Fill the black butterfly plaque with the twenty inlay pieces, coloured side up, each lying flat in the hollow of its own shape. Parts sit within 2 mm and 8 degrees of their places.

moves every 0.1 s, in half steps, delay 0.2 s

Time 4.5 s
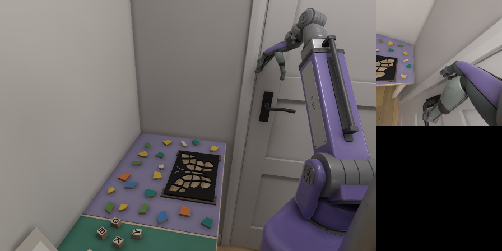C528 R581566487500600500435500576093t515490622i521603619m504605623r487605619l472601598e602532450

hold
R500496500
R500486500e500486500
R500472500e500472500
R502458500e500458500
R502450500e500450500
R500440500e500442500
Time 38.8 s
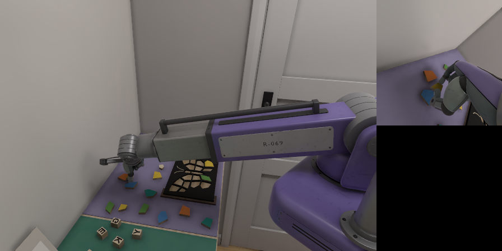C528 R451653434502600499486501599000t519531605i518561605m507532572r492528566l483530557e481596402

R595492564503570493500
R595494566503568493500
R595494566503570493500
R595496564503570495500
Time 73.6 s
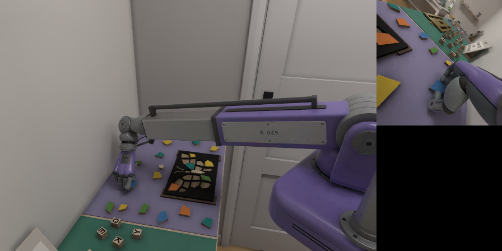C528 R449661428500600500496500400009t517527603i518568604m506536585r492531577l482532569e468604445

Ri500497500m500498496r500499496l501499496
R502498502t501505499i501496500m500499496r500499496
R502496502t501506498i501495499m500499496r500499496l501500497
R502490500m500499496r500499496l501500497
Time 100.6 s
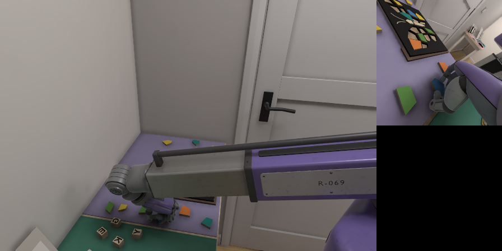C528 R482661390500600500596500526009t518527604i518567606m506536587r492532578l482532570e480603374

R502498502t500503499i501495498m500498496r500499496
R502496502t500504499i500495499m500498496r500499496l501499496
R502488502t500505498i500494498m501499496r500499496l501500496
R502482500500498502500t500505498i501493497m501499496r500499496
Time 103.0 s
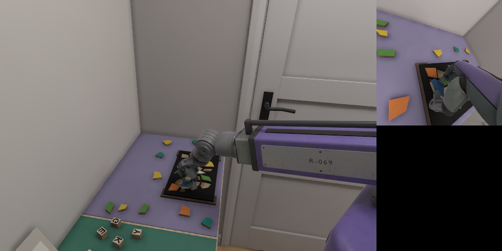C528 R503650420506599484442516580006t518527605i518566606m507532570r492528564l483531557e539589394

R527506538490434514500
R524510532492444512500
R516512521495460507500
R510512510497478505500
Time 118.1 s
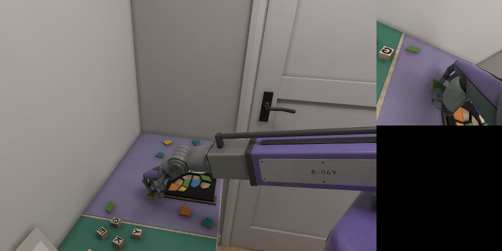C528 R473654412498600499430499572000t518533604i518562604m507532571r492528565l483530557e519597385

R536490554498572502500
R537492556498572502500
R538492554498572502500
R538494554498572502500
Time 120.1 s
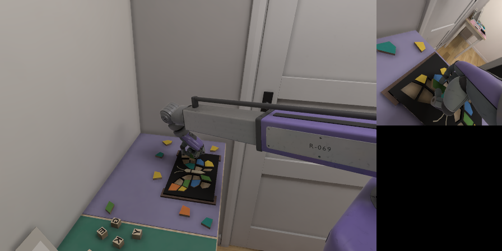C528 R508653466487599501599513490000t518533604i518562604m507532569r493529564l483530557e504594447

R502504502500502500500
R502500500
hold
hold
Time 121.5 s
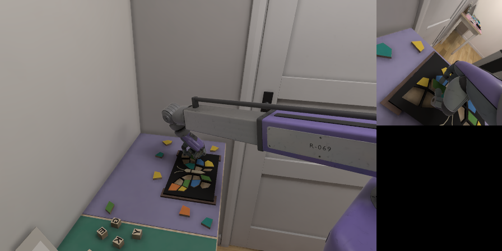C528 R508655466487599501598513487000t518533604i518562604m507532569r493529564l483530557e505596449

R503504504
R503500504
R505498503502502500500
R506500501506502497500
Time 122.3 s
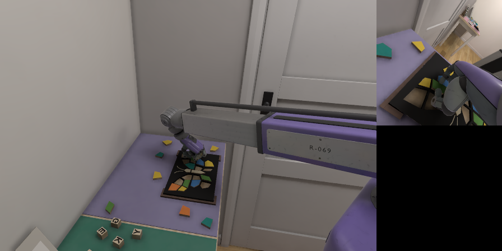C528 R508657467493600504599508486000t517533604i518562604m507532569r493529564l483530557e503599448

hold
hold
R502498500502500498500t501503499i501497499
R502500500501500496500t499500500i500499500r500500499
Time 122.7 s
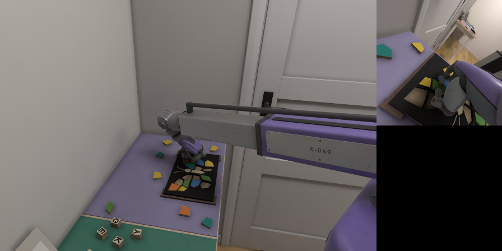C528 R508658467497600505599504486000t517533604i518562604m507532569r493529564l483530557e500601448

R502498500t500499500i500501500r500500501
R502494500r499500500
R502488500t500498500i499502500r500500499
R500482500500498500500t500495501i499504501m500501507r500500503l500499504
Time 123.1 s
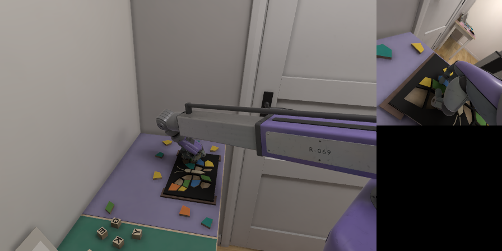C528 R508658467499600506599502486000t517533604i518563605m507532569r493529565l483530557e499602448

R494474503500492500500t500493501i499507501m500502509r500499506l500501508
R485470505500482500500t500491500i499510500m500502509r499502509l500501507
R466474512500464498500t500493500i499508500m500501504
R446480518497448496500m499502507r499501504l500500502
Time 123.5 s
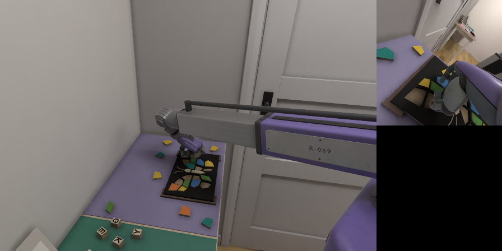C528 R507654467499600506599502490009t517527605i517568605m507534576r493528570l483530562e499599447

R435486522497436496500m499502507r499501503l500500502
R433492523497434496500m500502507r500501503l500501506
R433498523498432498500m500501503r500501503
R433504523498434498500m500500502l500501502
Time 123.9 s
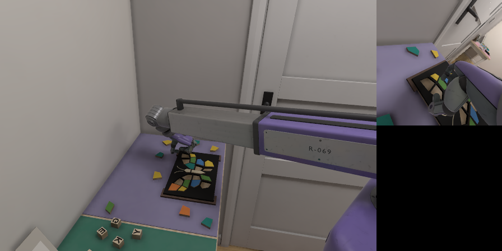C528 R496651471500600504596499527019t517521605i517575605m506536584r491530576l482531566e491596443

R435508522498434500500m500500501l500501502
R435512522498434500500
R441518521498440500500
R448522518500446500500
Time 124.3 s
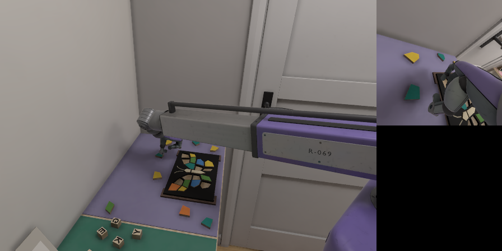C528 R482652475500600501574499567019t517521605i517575605m506536587r491531578l482532570e484597439

R466524512500464502500
R483524505500480502500r500500499
R496518503500492502500
R500512500
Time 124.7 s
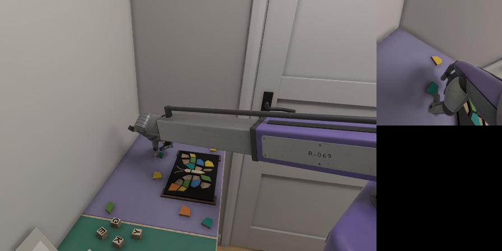C528 R472657478501600500550499587019t517521605i517575605m506536587r491531579l482532570e482600438

R504506499
R504502499
hold
hold
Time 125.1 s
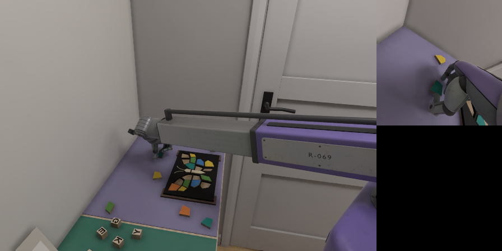C528 R472660478501600500548500588019t517521605i517575605m506536587r491531579l482532570e482603438

R502502500t500503499i500496500
R502506500500502502500t501507499i501493500
Rt500510499i501490499
Rt500501499i500499499
Rt500502499i501498499m500499497r500499497l500500498
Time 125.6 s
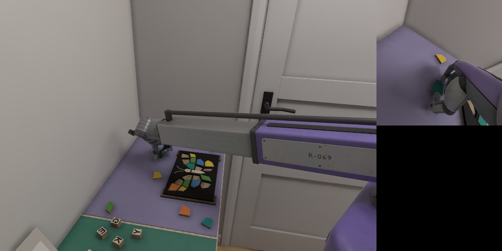C528 R472661479500600500548500587013t517525604i517570605m506536587r491531579l482532570e482604438

Rt500503498i500496498m500498496r500499496l501499496
Rm500498496r500499496
Ri500496499m500498496r500499496l502499496
Rt501504499i501496499m500498496r500499496l501499496
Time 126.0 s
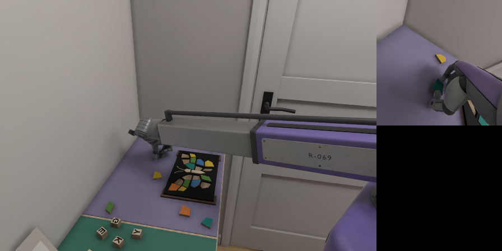C528 R472661479500600500549500587007t517528603i518567604m506534583r492530576l483531567e482604438

R502496500t501505499m500499496r500499496
R502490500i501495499m500499496r500499496l501500496
R504482497t500506498m500499496r500499496
R514472489500496500500i501494498m500499496r500499496l501500497
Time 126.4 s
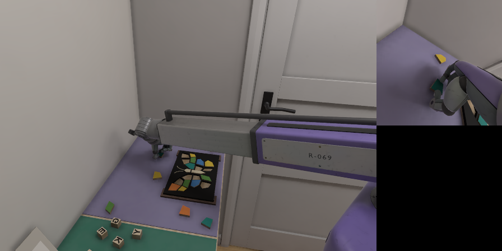C528 R472660478500600500549500587006t518529604i518567604m506533579r492529572l483530563e482604438

R528466475502490498500m500499496r500499496l500500497
R553466447505482495500
R577468423507474493500i501493497m500500497r500500496
R591474410507470493500
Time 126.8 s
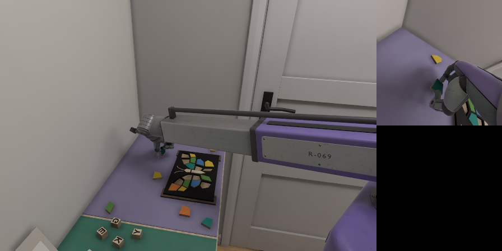C528 R476655475501600501544499590005t517529604i518567605m507532574r492528568l484530559e485600435

R595480407506468491500
R597488407506468491500m500501498r500500497l500500499
R593494410506470489500
R586502415504472489500
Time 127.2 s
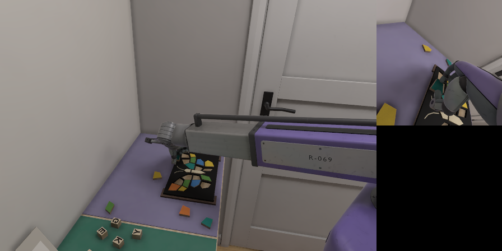C528 R494651458506600507524492597005t517529604i518567605m507532572r492528566l483531557e505597415

R576508425504474491500
R552514450503482493500
R527516473
R510512490500498498500
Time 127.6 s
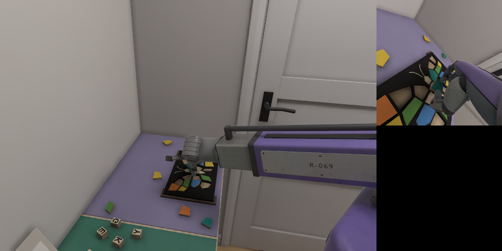C528 R510652442510599513505487599006t517529604i518567605m507533571r492528564l483531556e526597397

R504506497
R502502502
hold
hold
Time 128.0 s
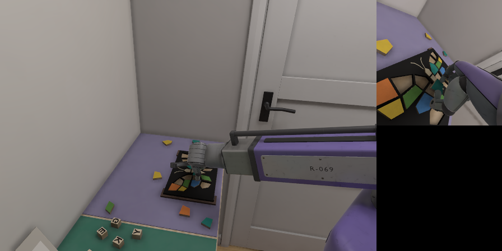C528 R512654440511598513502486599006t517529604i518567605m507533571r492528564l483531556e530599393

R502500500
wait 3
R502504500502498502500
R502510498
R502512498502498502500
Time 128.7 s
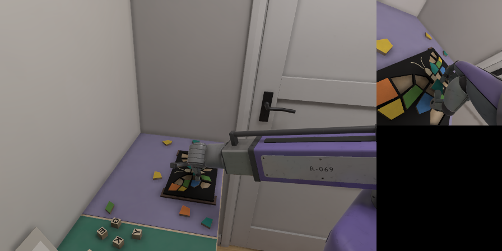C528 R512654440511598513502486599006t517529604i518567605m507533571r492528564l483531556e530600393

R502510500
R500506500
R498502498
R500500498501500504500
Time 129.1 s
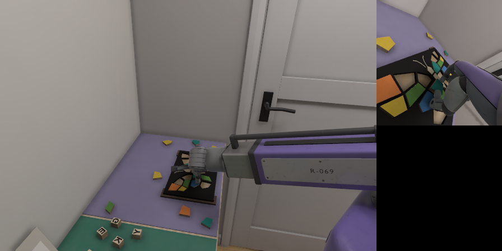C528 R512657439510598515501485599006t517529604i518567605m507533571r492528564l483531556e531602392

R502500498499500508500
R504502499494500511500
R504502501490500510500
R502502502
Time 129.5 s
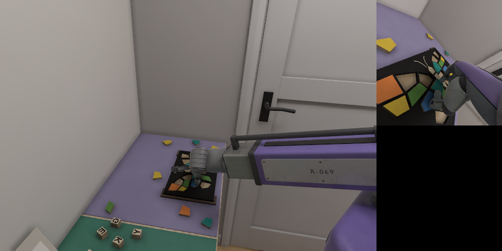C528 R512657439507599515502485599006t517529604i518567605m507533571r492528564l483531556e532602392

R502500500496500503500
hold
R502498500
hold
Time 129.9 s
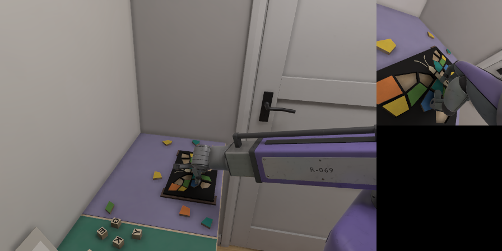C528 R512658439503599510502490599006t517529604i518567605m507533571r492528564l483531556e533601394

Rt500503499i500496498
R502500500498500502500t500500499i500501500r500500501
R502498502t500499500r500500501
Ri500501500r500500499
R502492500t500497501i500502500m500500503r500500502l500500502
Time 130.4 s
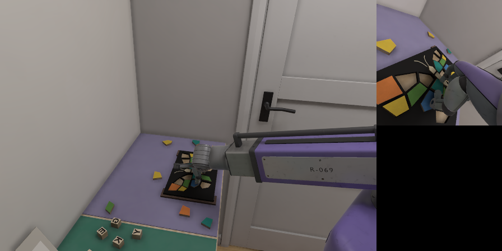C528 R512658439502600509502491600006t517529603i518568605m507533571r492528565l483531556e534601394

R502484500t499494501i499505500m500501508r500501506l500500505
R495478497498496500500m500502511l500501510
R480474489498488500500t500497500m500502511r499503507l500501507
R453476476498472498500m500503508r499502506l500501505
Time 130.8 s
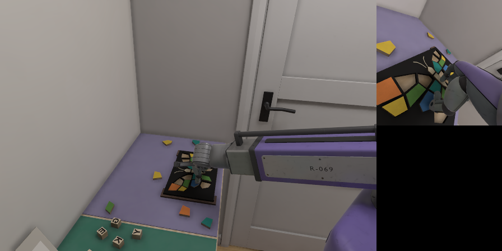C528 R512656439502600509502491600012t517525604i517571605m507533576r492528569l483530559e534600394

R417478460497452496500m500501504r499502505
R393484449495440497500m500501503l500500502
R382488442493432497500r500501502l500501502
R379494441493430497500l500501505
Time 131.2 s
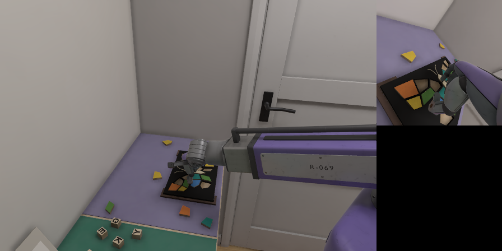C528 R500652433502600508478493597016t517523604i517573605m507535585r491531576l483531566e530596391

R380496443494430499500m500501501r500500501
R382502442494432501500l500500502
R379504441494430501500l500500501
R377508441494430501500
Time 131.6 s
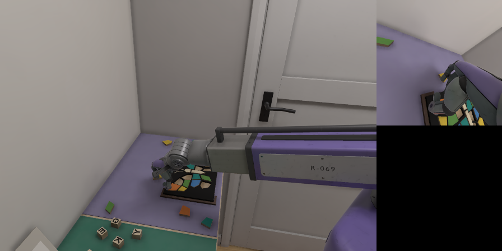C528 R476651421502600505436498577016t517523604i517573605m507536587r491532578l482532570e519594389

R380510443494432501500
R386516444494434503500
R395520450494438503500
R420522462494452503500
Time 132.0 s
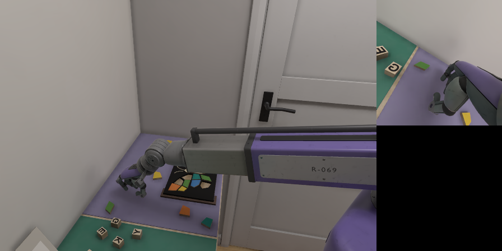C528 R451653409502600502408501539016t517523604i517573605m507536587r491532579l482532570e502596390

R451522476496470503500
R479520488496486503500
R495514495
R500508498
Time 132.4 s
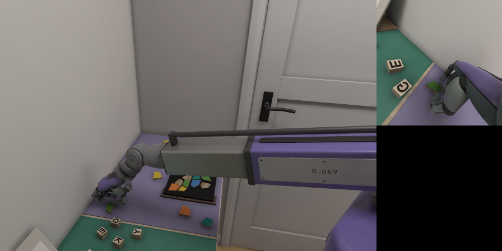C528 R437658402500600501401500511016t517523604i517573605m507536587r491532579l482532570e488600393

R502504500500500500500
hold
hold
hold
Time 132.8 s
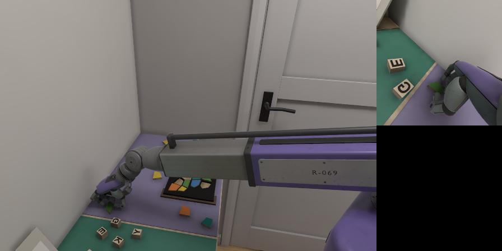C528 R436660401500600500401500510016t517523604i517573605m507536587r491532579l482532570e487602393

R502504500t500503500i500496500
R502506500t500507500i501493500
R502504500t500510500i501490499
Rt500510500i501490499
Ri501495499
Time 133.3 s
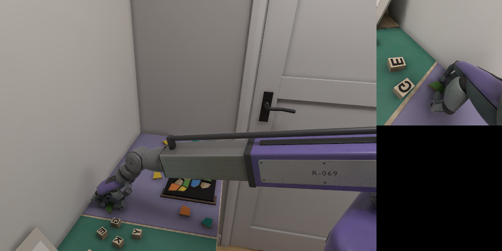C528 R436661401500600500401500510010t517527604i517568605m507536587r491532579l482532570e487603393

Rt500498500i500500499
Rt500497498i500498499m500499498r500499497l500500499
Rt501498497i501496498m500498496r500499496l501499496
Rt501503497i501493497m500498496r500499496
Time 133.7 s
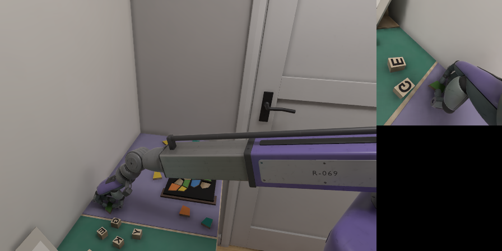C528 R436661401500600500401500510003t517531605i518563604m507536587r491532579l482532570e487603393

Ri501494498m500498496r500499496l502499496
Rt500505499m500498496r500499496l502500496
R502496500m500498496r500499496l501500496
R502490500i501493497m500499496r500499496l501499496
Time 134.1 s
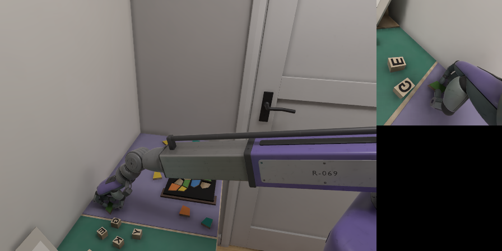C528 R436661401500600500401500510002t518531604i518562604m507534582r491530574l483531565e487603393

R504482501500498500500m500499496r500499496l500499496
R516476509500492500500m500499496r500499496l500500497
R534472520498482500500t499503497m500499496r500499496
R568472538498464500500m500499496r500500496l500501499
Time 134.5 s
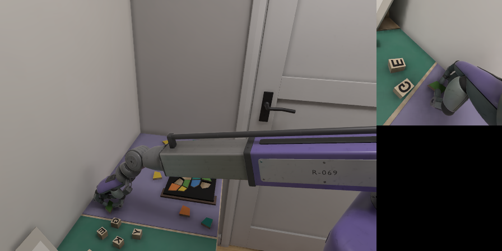C528 R437659401500600500400500509001t518531605i518562605m507532577r492529570l484530560e487602393

R600474557496448503500r500500496l500501499
R616478568496438503500m500500497r500500496
R621480571494436503500
R623484571494434501500
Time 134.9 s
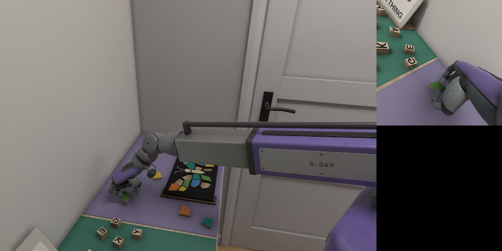C528 R451654410500600499402499482000t518531605i518562605m507531573r492529566l483531557e497598404

R623488569496434501500m500501498r500500497
R623490571496434503500
R623492571496434503500
R623494573496434503500
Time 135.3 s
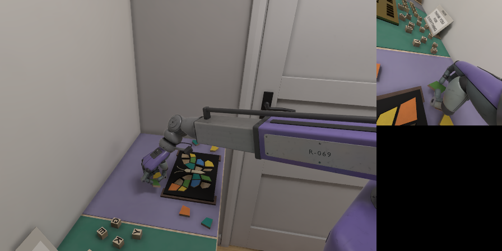C528 R475651424499600496419496441001t518531605i518562605m507532571r492528565l483531557e513596427

R623496571496434503500
R623498573496434503500
R623502571496434503500
R612506565496440503500
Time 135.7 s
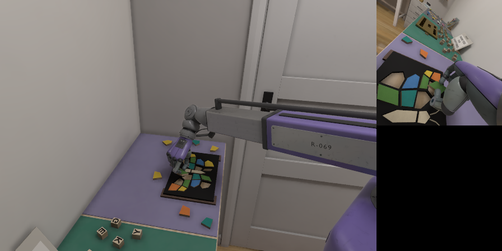C528 R499650438497600493453492412001t518531605i518562605m507532570r492528564l483531556e525596447

R598510555498448500500
R568514538500464500500
R539514521500480498500
R518510509500490498500
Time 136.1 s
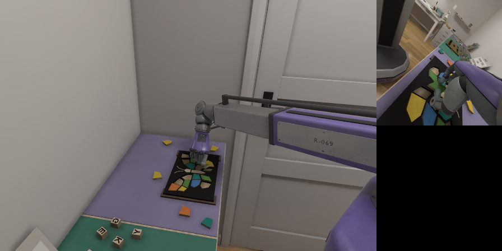C528 R520652450497599490490490401001t518531605i518562605m507532570r492528564l483531556e533598462

R507506503
hold
hold
hold
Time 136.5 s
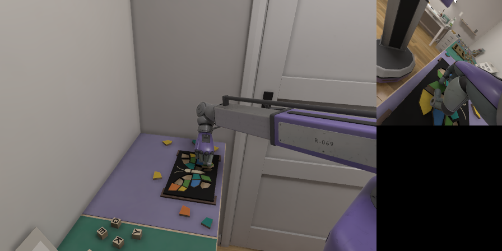C528 R523654452498599490496489401001t518531605i518562605m507532570r492528564l483531556e535601465

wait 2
R500506500502498500500
R500510498502494502500
R502512498
R504508499
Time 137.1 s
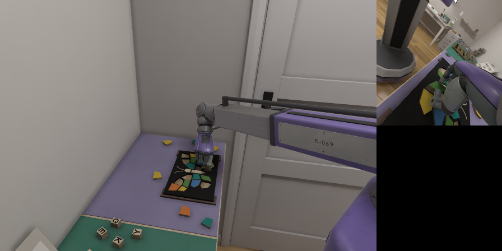C528 R523655452499600490497490401001t518531605i518562605m507532570r492528564l483531556e534601465

R506504501t498503497
R506500501
R506500501499500496500
R505500503499500492500
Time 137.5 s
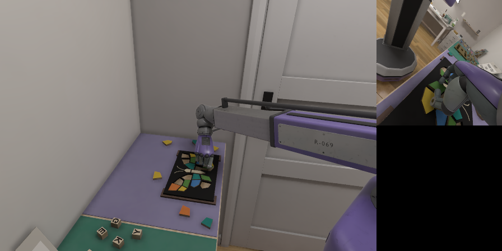C528 R523657452498600491499491400001t518531605i518562605m507532570r492528564l483531556e534603465

R502502502502500489500
R502504500508500490500
hold
hold
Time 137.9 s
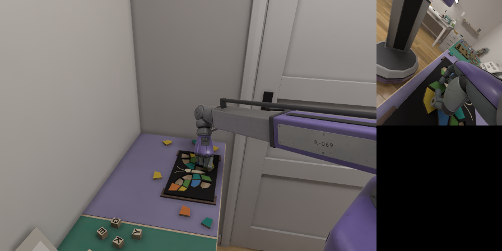C528 R524657453503600491499491400001t517532604i518562605m507532570r492528564l483531556e533603465

hold
R502498498502500500500t499501499i501496498r500500499
R502500498t500499500i500500499r500500501l500500501
R502498498502500498500i500501500r499500500l500500499
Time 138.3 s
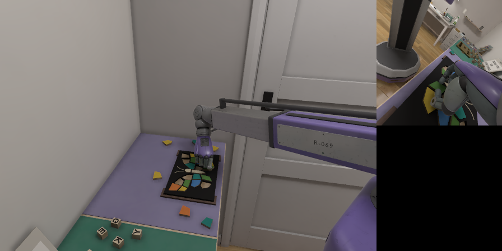C528 R524658453505600494498494400001t517532604i518562605m507532570r492528564l483531556e532603464

R502496498t500499500r500500499l501500500
R500488500t500498500i499503501m500500502r500500501l500500501
R502480498t500495500i499506501m500501508r500501505l500500508
R501474484500502502500t500492501i499508500m500502509r500501506l500500505
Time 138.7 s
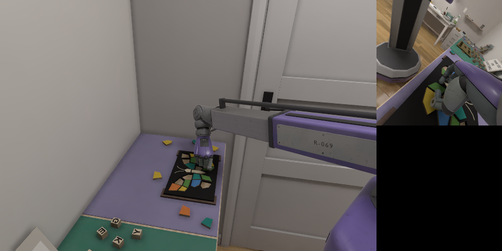C528 R524657453506600495498495400002t517530604i518563605m507532570r492528565l483531556e531603463

R499472464502506502500t500491502i499510500m500502509l500500506
R495476430502514502500t499495500m499503508r499502505l500500506
R494480399502522502500m499502507r499502505l500500506
R492488379502526502500m499502506r499502504l500500505
